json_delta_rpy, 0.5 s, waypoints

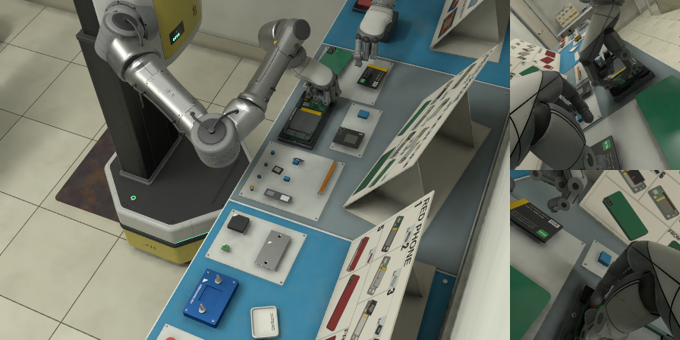R 578 -40 21, 3 5 -100, 100 -3 2, 1, tips 18 38 122, 19 62 123, 7 47 80, -11 44 71. L 641 98 63, 0 -21 -98, 0 98 -21, 28, tips 15 -20 122, 17 -82 124, 7 -47 81, -11 -43 72. Camera 1024 -1226 1292, -31 55 -78, 91 42 -7

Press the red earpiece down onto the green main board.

{"right": {"position": {"x": -0.8, "y": -1.9, "z": -1.9}, "rotation": {"roll": 6.5, "pitch": 1.5, "yaw": 0.2}, "grip": 0.06, "thumb": {"thumb_x": -0.1, "thumb_y": 0.0, "thumb_z": -0.1}, "index": {"index_x": -2.0, "index_y": 10.6, "index_z": 6.1}, "middle": {"middle_x": -0.1, "middle_y": 0.1, "middle_z": 0.2}, "ring": {"ring_x": 0.0, "ring_y": 0.0, "ring_z": -0.6}}, "left": {"position": {"x": 0.6, "y": -0.5, "z": -0.3}, "rotation": {"roll": 0.1, "pitch": 0.0, "yaw": 0.0}, "thumb": {"thumb_x": 0.5, "thumb_y": 0.2, "thumb_z": 0.1}, "index": {"index_x": -0.1, "index_y": -0.2, "index_z": 0.0}, "middle": {"middle_x": 0.0, "middle_y": 0.0, "middle_z": 0.1}, "ring": {"ring_x": 0.0, "ring_y": -0.1, "ring_z": -0.4}}}
